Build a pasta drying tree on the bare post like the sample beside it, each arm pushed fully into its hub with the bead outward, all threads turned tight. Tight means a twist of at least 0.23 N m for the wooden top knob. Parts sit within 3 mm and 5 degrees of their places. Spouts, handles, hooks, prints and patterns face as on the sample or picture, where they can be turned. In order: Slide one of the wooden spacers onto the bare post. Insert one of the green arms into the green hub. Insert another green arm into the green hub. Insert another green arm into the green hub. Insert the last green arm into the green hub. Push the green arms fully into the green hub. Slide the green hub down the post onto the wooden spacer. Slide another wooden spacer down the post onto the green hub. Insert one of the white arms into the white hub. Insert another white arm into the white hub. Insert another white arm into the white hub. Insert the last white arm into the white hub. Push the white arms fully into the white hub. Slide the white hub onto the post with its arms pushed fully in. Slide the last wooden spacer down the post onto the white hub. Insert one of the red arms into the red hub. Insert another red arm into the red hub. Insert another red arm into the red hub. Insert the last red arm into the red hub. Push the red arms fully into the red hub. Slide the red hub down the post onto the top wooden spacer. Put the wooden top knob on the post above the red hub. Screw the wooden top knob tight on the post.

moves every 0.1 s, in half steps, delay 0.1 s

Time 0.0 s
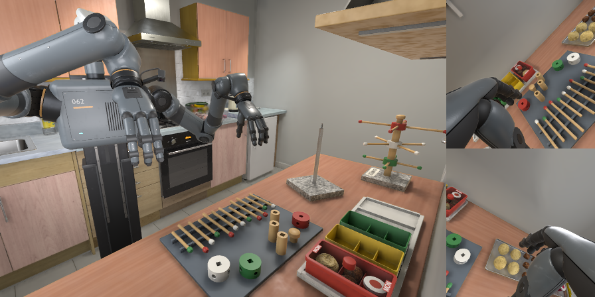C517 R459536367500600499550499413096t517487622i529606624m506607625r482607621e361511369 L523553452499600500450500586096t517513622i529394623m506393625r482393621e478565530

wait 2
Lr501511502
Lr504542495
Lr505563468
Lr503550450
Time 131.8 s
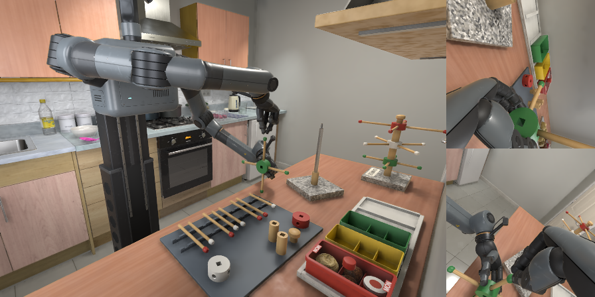C517 R540548470500600500572500570000t515539624i524550625m506550624r487541563e457494395 L543588471454474415446432549046t517487623i526424625m506424624r486457556e473550548

Ri500502500 L500500500i500520496m499521493
Ri500502500 L500500500500500500500i500520496m499521493
Ri500502500 Li500520495m499521493
Ri500502500 L500500500i500520495m499521493
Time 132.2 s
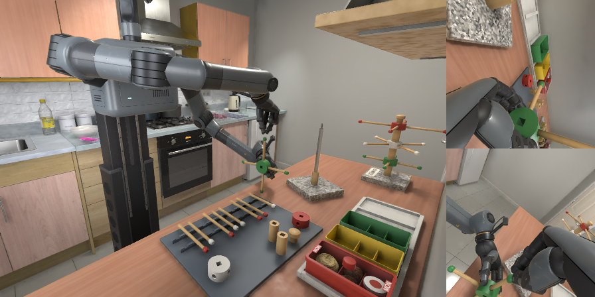C517 R540548470500600500572500570000t515539624i524550625m506550624r487541563e457494395 L543588471454474415446432550046t517486623i526424625m506424624r486457556e473550547

Ri500502500 Li500520495m499521493
Ri500502500 Li500520495m499521492
Ri500502500 Li500520495m499521492
Ri500502500 Li500520495m499521492
Ri500502500 Li500520495m499521493
Ri500502500 Li500520495m499521493
Ri500502500 Li500520495m499521493
Ri500502500 Li500520495m499521493
Ri500502500 Li500520495m499521493
Ri500502500 Li500520495m499521493
Ri500502500 Li500520495m499521493
Ri500502500 Li500520495m499521493
Ri500502500 Li500520496m499521493
Ri500502500 Li500520496m499521493
Ri500502500 Li500520495m499521493
Ri500502500 Li500520495m499521493
Ri500502500 Li500520495m499521492
Ri500502500 Li500520495m499521492
Ri500502500 Li500520495m499521492
Ri500502500 Li500520495m499521493
Ri500502500 Li500520495m499521493
Ri500502500 Li500520495m499521493
Ri500502500 Li500520495m499521493
Ri500502500 Li500520495m499521493
Ri500502500 Li500520495m499521493
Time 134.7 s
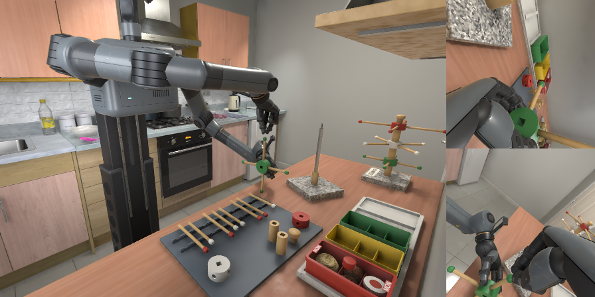C517 R540548470500600500572500570000t515539624i524550625m506550624r487541563e457494395 L543588471454474415446432550046t517486623i526424625m506424624r486457556e473550547

Ri500502500 Li500520495m499521493
Ri500502500 Li500520495m499521493
Ri500502500 Lt504458487i500520496m499521493
Ri500502500 Li500520496m499521493
Ri500502500 Li500520495m499521493
Ri500502500 Li500520495m499521492
Ri500502500 Li500520495m499521492
Ri500502500 Li500520495m499521492
Ri500502500 Li500520495m499521493
Ri500502500 Li500520495m499521493
Ri500502500 Li500520495m499521493
Ri500502500 Li500520495m499521493
Ri500502500 Li500520495m499521493
Ri500502500 Li500520495m499521493
Ri500502500 Li500520495m499521492
Ri500502500 Li500520495m499521492
Ri500502500 Li500520495m499521493
Ri500502500 Li500520495m499521493
Ri500502500 Li500520495m499521493
Ri500502500 Li500520495m499521493
Ri500502500 Li500520495m499521493
Ri500502500 Li500520495m499521492
Ri500502500 Li500520495m499521492
Ri500502500 Li500520495m499521493
Ri500502500 Li500520495m499521493
Ri500502500 Li500520495m499521493
Ri500502500 Li500520496m499521493
Ri500502500 Li500520496m499521493
Ri500502500 Li500520495m499521493
Ri500502500 Li500520495m499521492
Ri500502500 Li500520495m499521492
Ri500502500 Li500520495m499521492
Ri500502500 Li500520495m499521493
Ri500502500 Li500520495m499521493
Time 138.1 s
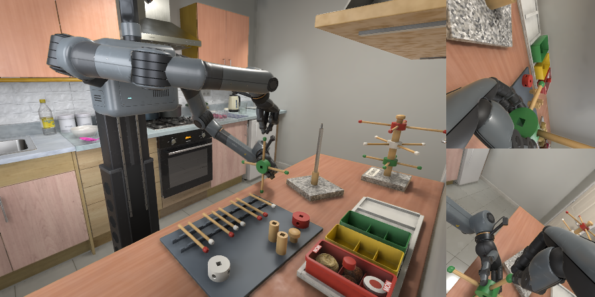C517 R540548470500600500572500570000t515539624i524550625m506550624r487541563e457494395 L543588471454474415446432550046t517486623i526424625m506424624r486457556e473550547

Ri500502500 Li500520495m499521493
Ri500502500 Li500520495m499521493
Ri500502500 Li500520495m499521493
Ri500502500 Li500520495m499521492
Ri500502500 Li500520495m499521492
Ri500502500 Li500520495m499521493
Ri500502500 Li500520495m499521493
R500502500i500502500 Li500520495m499521493
R499504498i500502500 Li500520495m499521493
R499510498i500502500 Li500520495m499521493
R501514498i500502500 Li500520495m499521492
R501514498i500502500 Li500520495m499521492
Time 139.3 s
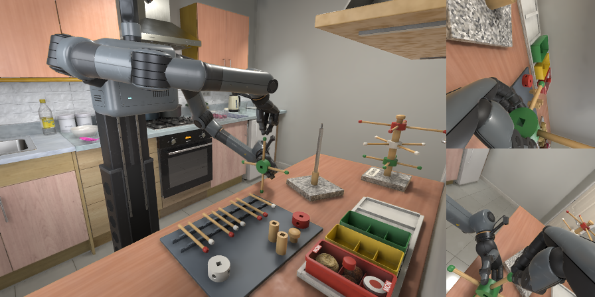C517 R540550470500600500572500570000t515539624i524550625m506550624r487541563e457495395 L543588471454474415446432550046t517486623i526424625m506424624r486457556e473550547

R499512498i500502500 Li500520495m499521493
R500510500i500502500 Li500520495m499521493
R500508500i500502500 Li500520495m499521493
R500506500i500502500 Li500520495m499521493
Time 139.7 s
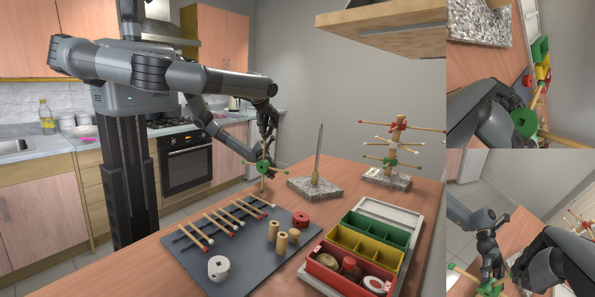C517 R541552470500600500572500570000t515539624i524550625m506550624r487541563e457496395 L543588471454474415446432550046t517486623i526424625m506424624r486457556e473550547

R500506500t501505499i500501500 Li500520495m499521492
Rt501508498i500497499m500498499 Li500520495m499521492
L500500500i500520495m499521492
Rt502508498i500497499 Li500520495m499521492
Li500520495m499521493
Li500520495m499521493
R499506498t502509498i500496499 L500500500503500503500i500520495m499521492
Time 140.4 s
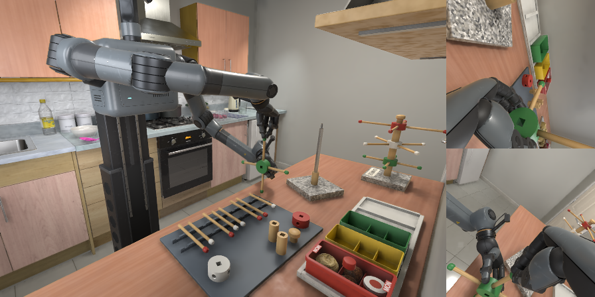C517 R541553470500600501572500570000t515539624i524549624m506549624r487541563e457497396 L543588471454474415446432549046t516486623i526424625m506424624r486457556e473550547

R499508498 L498498499506500507500i500520495m499521492
R499512498 L498498499506500505500i500520495m499521492
R499516498 Li500520495m499521492
R499520498t502508497 L500502500i500520495m499522492
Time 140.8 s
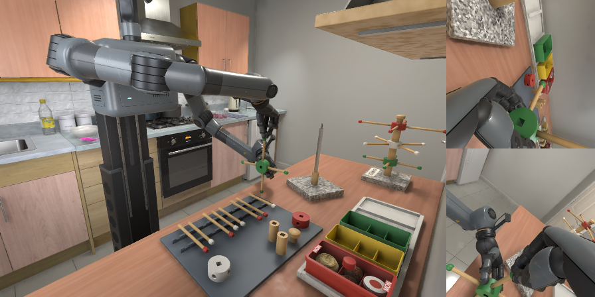C517 R541553470500600501572499570000t516540624i524551625m506549624r487541563e457497396 L543588471455476414447429547045t515486623i526424625m506424624r486457556e473550549

R499524498 L502502499t507458487i500520495m499522492
R499528498 Li500520495m499522492
R501532496 L504504499i500520495m499522492
R501534496 Li500520495m499522492
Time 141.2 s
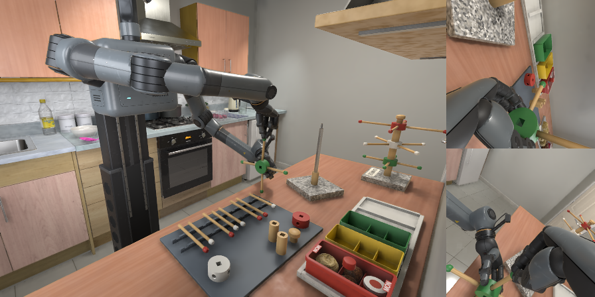C517 R540553470501600501572498570000t516540624i524551625m506548623r487541563e457497396 L542588471455476414447429547046t515486623i526424625m506424624r486457556e473550549

R501536496 L504504499501500502500i500520495m499522492
R500538494 L504504499t507458487i500520495m499522492
R500538494 Li500520495m499522492
R500536494 L504502501t508458487i500520495m499522492
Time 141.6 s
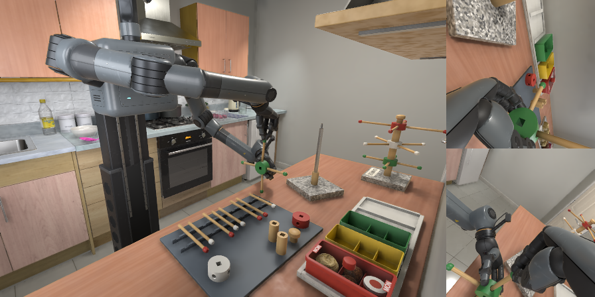C517 R541555470501600502572498570000t516541623i524551625m506548623r487541563e457499396 L542589471455476414448429547045t515486623i526424625m506424624r486457556e473550548

R498534494 Li500520495m499522492
R499532496 Li500520495m499522492
Li500520495m499522492
Li500520495m499522492
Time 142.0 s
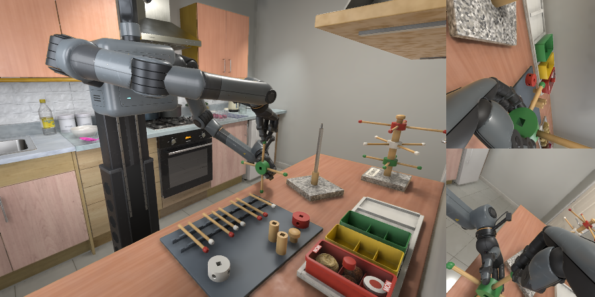C517 R541556470501600501572498570000t516541623i524552625m506548623r487541563e457499396 L542589471455476414448429547046t516486623i526424625m506424624r486457556e473550548

R498528494 Li500520495m499522492
Li500520495m499522492
L504502499499500504500i500520495m499522492
R501528496 L506506498498500507500i500520495m499522492
R501530496 L506508498498500507500i500520495m499522492
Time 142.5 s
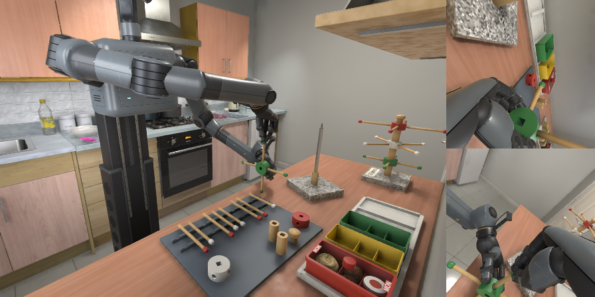C517 R541557470501600501572498570000t516541623i524552625m506548623r487541563e457499396 L543590471456474414449428548046t516486623i526424625m506424624r486457556e473550548

R499534496 Li500520495m499521493
R498536494 L502506499i500520495m499521493
R500538494 L504506499i500520495m499521493
R500540494 Li500521495m499521493
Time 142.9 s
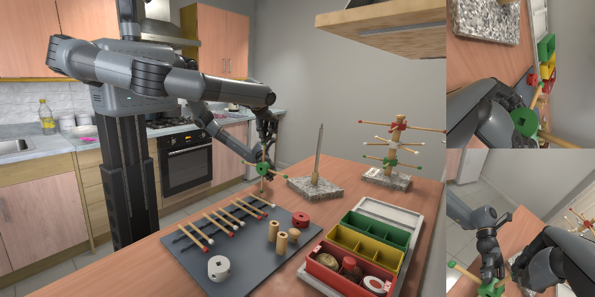C517 R541558470501600501572498570000t516541623i524552625m506548623r487541563e457500396 L543591471456473414450428548046t518486623i526424625m506424624r486457556e474550547

R499538496 Li500521495m499521493
R499540496 Li500521495m499521493
L504502499i500521495m499521493
R506504500500500500500 L506504498t505458487i500521495m499521493
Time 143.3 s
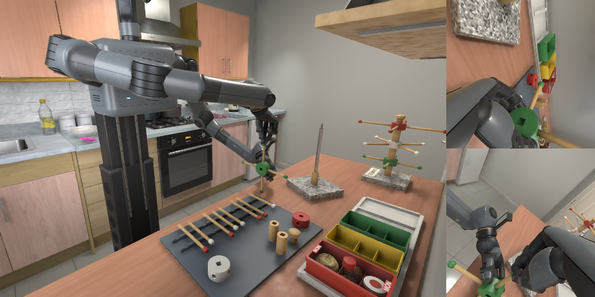C517 R540558470502600502572498570000t516541623i524552625m506547622r487541563e457501397 L543591471456473414450428548046t518486623i526424625m506424624r486457556e474550547

Li500521495m499521493
Lt504458487i500520495m499521493
L501502502i500520495m499520493
Li500520495m499520493
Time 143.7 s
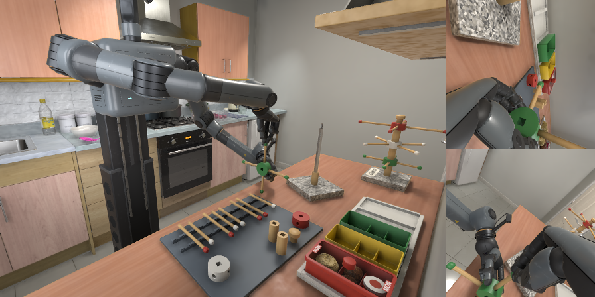C517 R541558471502600502572497570000t516541623i524551625m506548623r487541563e457500397 L543591471456473414450428548046t518486624i526424624m506425624r486457556e474550547

Li500520495m499520493
Li500520495m499520493
L502502499499500498500t503458487i500520495m499520493
R501508498 L501502502496500495500i500520495m499520493
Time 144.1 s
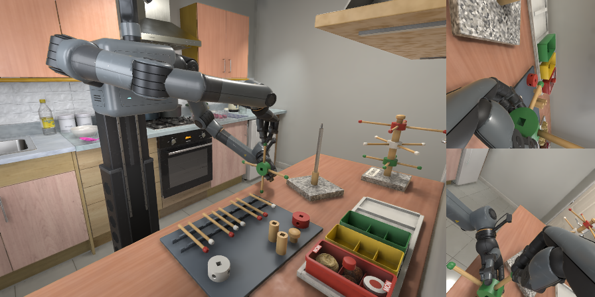C517 R541558471502600502572497570000t516541623i524551625m506548623r487541563e457500397 L543591471456473414450428548046t518486624i526424624m506425624r486457556e474550547

L501502502493500492500i500520495m499520493
L502500501491500490500i500520495m499520493
Li500520495m499520493
L502500499497498497500t501458487i500521495m499520493
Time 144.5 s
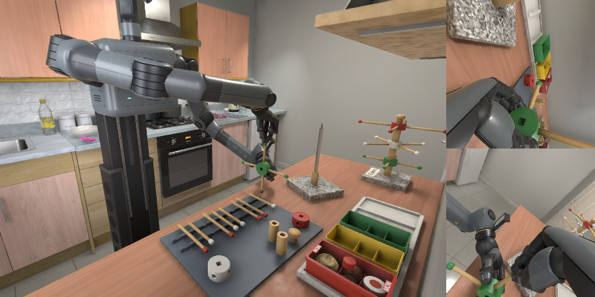C517 R541558471502600502572497570000t516541623i524551625m506548623r487541563e457500397 L543591472455472415446433551046t519486624i526424624m506425624r486457556e474551546

Li500521495m499520493
Li500521495m499520493
R500500500500500500500 Li500521495m499520493
Li500521495m499520493
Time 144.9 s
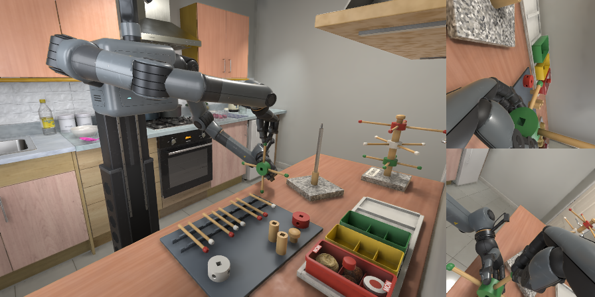C517 R541558471502600502572497570000t516541623i524551625m506548623r487541563e457500397 L543591472455472415446433551046t518486624i526424624m506424624r486457556e473551545

Li500520495m499520493
Lt502458487i500520495m499520493
L500500500499500498500i500520496m499520493
Rt501506498i500496498m500501500r500500501 Lt502459488i501519496m499520494
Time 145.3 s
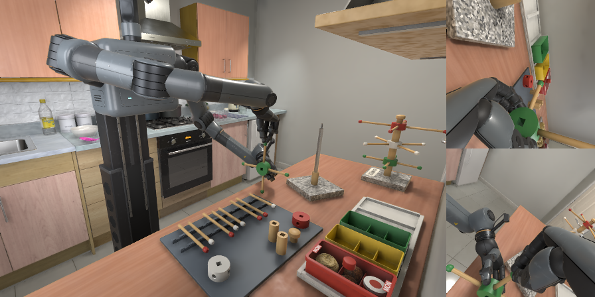C517 R541558471502600502572497570000t516541623i524551625m506549623r487541563e457500397 L543591472455472415446433551046t517486623i526424624m506424624r486457556e473551545

Rt501502500i500501500m500502501r500500502 L500502500501500502500t501466492i501516497m498516495
Rt500498500i500503500m500504501r500500502 L500502500504500505500t500472494i501513498m498514496
R501502498t500492500i501510501m500509501r500500502 Lt500477496i501511498m498512497
R499500498t500487500i501512500m500514501 Lt501479497i501510499m499511498
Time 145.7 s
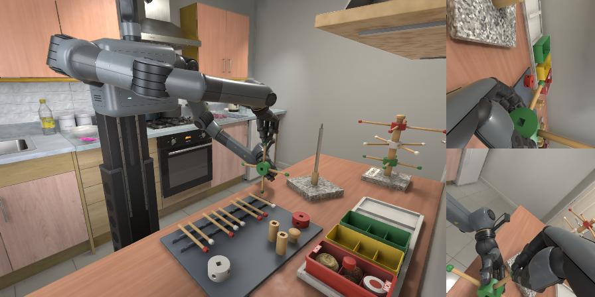C517 R541558471502600502572497570000t517539623i524555625m506552624r487541565e457500397 L544591472456472415447431550046t516487623i526424624m506424624r486457556e474551546

R499492498t500488500i501512499m500516501 Lt501480497i501509499m499510498
R499482498t500493500i501508499m500510500 Lt501481498i501508499m499509498
R500480500i500503500m500503500 Lt501482498i501507499m499508498
R500482500499500502500 Lt501483498i501507499m499508498
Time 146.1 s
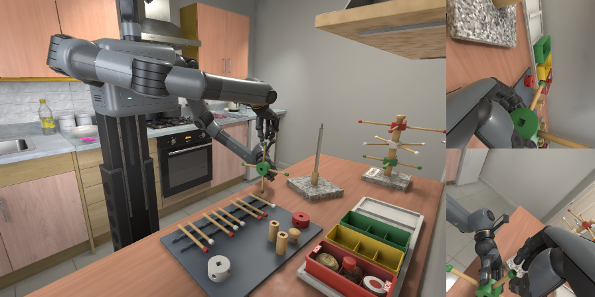C517 R541555470502600502572497570023t517528623i525567625m506567624r487541566e457499396 L543591471455472415447432550047t516488624i526424625m506424625r486457556e473551546

R500474500 L500494500i501507499m499508498
R500464500502500499500 L500488500i501507499m499507498
R497472497512498497500 L500480500504500501500t502484498i501507499m499508498
R491488490526494495500 L498474501509496504500i501507499m499508498
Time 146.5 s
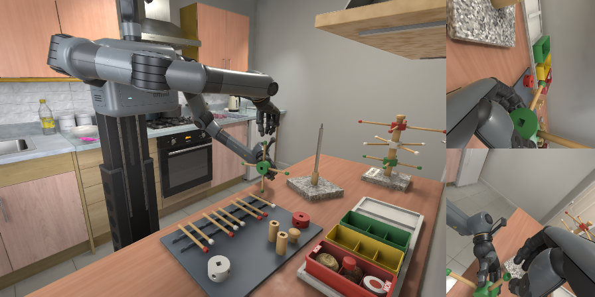C517 R541549470502600505571495570022t517527623i525566625m506566625r487541566e456497394 L544589472456473414447431549047t516488623i526424625m506424625r486457556e473550548

R481498478533492492500 L499478502518490505500i501507499m499508498
R470498469535492492500 L499488502529488506500i501507499m499508498
R455496461535492490500 L499492502533486507500i501507499m499508498
R441494453532490489500 L499492504533486507500i501507499m499508498
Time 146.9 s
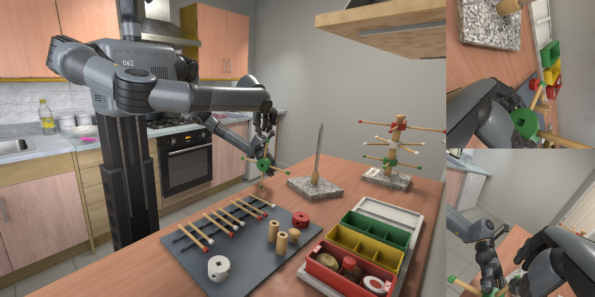C517 R535548465507595530566473570022t517527623i525566625m506566625r487541566e445511383 L544586472464489407447421530047t516488623i526424625m506424625r486457556e469545557

R428494444530488487500 L502492508533486507500i501507499m499508498
R418496438526488488500 L504492507533488507500i501507499m499508498
R411498436522488489500 L506492507535488506500i501507499m499508498
R409498437518488489500 L508490506535488506500i501507499m499508498
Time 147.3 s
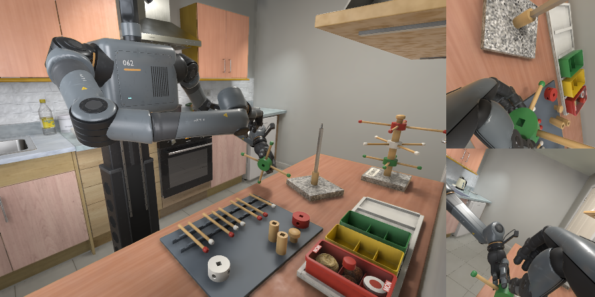C517 R521546455512588547558456568022t517527623i525566625m506566625r487541566e430523374 L545586473472509404449414507047t516487623i526424625m506424625r486457556e471537564

R409500439512488490500 L509488508535488506500i501507499m499508498
R410502441508488493500 L513486509535490506500t502485499i501507499m499508498
R410504441508488493500e405522488 L515484510535490506500i501507499m499508498
R410506441506488492500e406518492 L517482510535490506500i501507499m499508498
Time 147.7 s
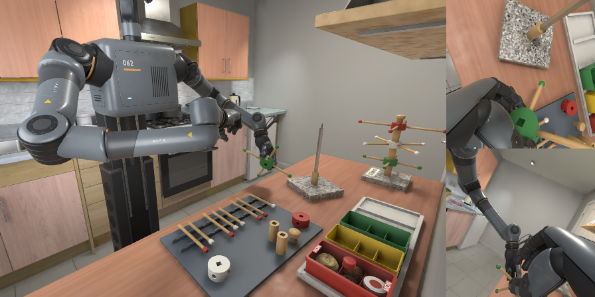C517 R502546442514582555549445568022t517527623i525566625m506566625r487541566e407531368 L548584476479533408453414480047t516488624i526424625m506424625r486457556e482521572

R410508441502486493500e410506491 L519480507537492506500i501507499m499508498
R410510441503486495500 L523476506537492504500i501507499m499508498
R411510443501488496500 L527472509537494504500i501507499m499508498
R409512445498488494500 L530470510538494503500i501507499m499508498e552456472
